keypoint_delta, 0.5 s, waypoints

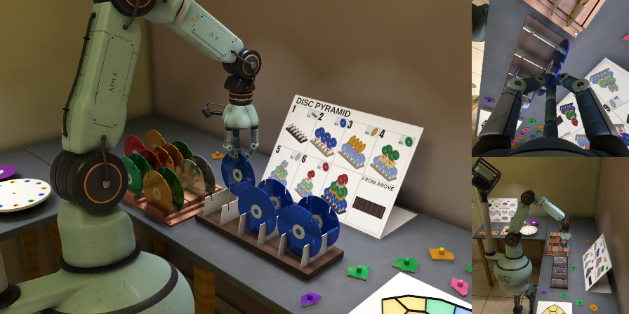R 12 521 1259, -2 100 -1, 71 2 70, 0, tips 0 -8 145, 5 4 145, -5 4 145. Base. Camera 687, 0 38 92, 100 -1 0

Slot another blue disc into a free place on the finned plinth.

R500542501485499485514500514t500521487i476485480m524485479
